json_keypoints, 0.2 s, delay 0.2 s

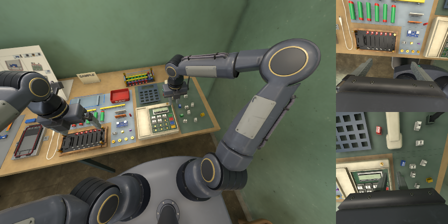R 429 -126 77, 0 0 -100, 1 -100 0, 26. L 301 265 178, 0 0 -100, 0 -100 0, 110. Base. Head -12 57. Camera 40 -14 607, 53 -11 -84, -20 -98 0
{"right": {"points": [429.3, -126.6, 196.9, 429.0, -103.2, 77.0, 429.4, -149.7, 76.9]}, "left": {"points": [301.1, 265.1, 298.1, 300.9, 200.1, 178.0, 300.9, 330.1, 178.1]}, "base": [0.0, 0.0, 0.000], "head": [-0.203, 0.999]}

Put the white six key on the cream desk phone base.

{"right": {"points": [496.9, -207.2, 174.4, 496.7, -184.1, 54.4, 497.2, -230.5, 54.4]}, "left": {"points": [301.0, 264.7, 298.2, 300.9, 199.8, 178.1, 300.9, 329.8, 178.2]}}
